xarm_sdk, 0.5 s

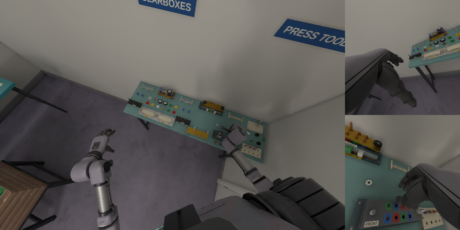R 260 -491 80, -2 0 -100, 42 -91 0, 24, tips 15 27 124, 22 66 125, 5 66 125, -11 40 66, -27 38 60. L 435 276 231, 21 -9 -97, -94 24 -23, 96, tips 15 12 123, 26 -105 124, 5 -106 125, -16 -106 122, -40 -102 103. Base. Camera 212 -19 933, 34 -13 -93, -35 -94 0
right.set_servo_cartesian([259.8, -491.2, 80.3, -179.8, 1.0, 24.6])
right.set_gripper_position(213)
right.move_thumb(15.1, 27.3, 124.3)
right.move_index(22.2, 66.4, 125.3)
right.move_middle(5.0, 66.4, 125.1)
right.move_ring(-11.3, 39.9, 66.4)
right.move_little(-27.1, 37.9, 59.6)
left.set_servo_cartesian([435.4, 276.0, 231.3, -167.0, -1.9, -104.7])
left.set_gripper_position(850)
left.move_thumb(15.0, 12.0, 123.1)
left.move_index(25.9, -105.4, 124.4)
left.move_middle(5.0, -106.2, 125.3)
left.move_ring(-16.1, -106.4, 121.7)
left.move_little(-39.7, -102.0, 103.2)
base.move(0.0, 0.0, 0.0)

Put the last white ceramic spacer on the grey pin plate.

right.set_servo_cartesian([324.4, -465.6, 44.5, -179.7, 0.4, 44.8])
right.set_gripper_position(215)
right.move_thumb(15.2, 26.9, 124.3)
right.move_index(22.1, 66.4, 125.2)
right.move_ring(-11.3, 40.3, 66.0)
right.move_little(-26.7, 38.0, 59.3)
left.set_servo_cartesian([435.7, 275.9, 231.2, -167.0, -2.0, -104.7])
base.move(0.1, 0.1, 0.0)
